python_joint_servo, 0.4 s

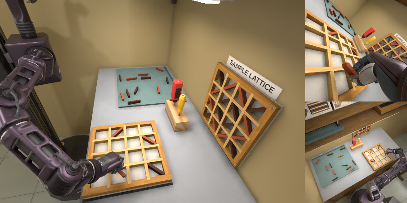R joints 69 108 -107 59 -4 63 64, 237 -632 76, 29 -3 -96, 86 45 25, 8, tips 13 30 105, 19 51 105, 5 50 105, -9 35 48, -18 34 44. Torso joints 633. Base. Camera 191 -939 614, 40 69 -61, 88 -47 5
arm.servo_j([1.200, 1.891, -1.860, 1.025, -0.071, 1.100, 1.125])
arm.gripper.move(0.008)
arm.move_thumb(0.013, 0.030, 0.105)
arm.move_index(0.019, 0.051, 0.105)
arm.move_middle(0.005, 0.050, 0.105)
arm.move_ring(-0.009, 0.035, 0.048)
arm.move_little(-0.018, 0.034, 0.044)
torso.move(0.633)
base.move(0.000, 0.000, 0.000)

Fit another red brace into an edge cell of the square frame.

arm.servo_j([1.229, 1.864, -1.945, 0.995, -0.021, 1.094, 1.072])
arm.gripper.move(0.000)
arm.move_thumb(0.012, 0.038, 0.103)
arm.move_index(0.019, 0.048, 0.104)
arm.move_middle(0.005, 0.046, 0.104)
arm.move_ring(-0.009, 0.036, 0.048)
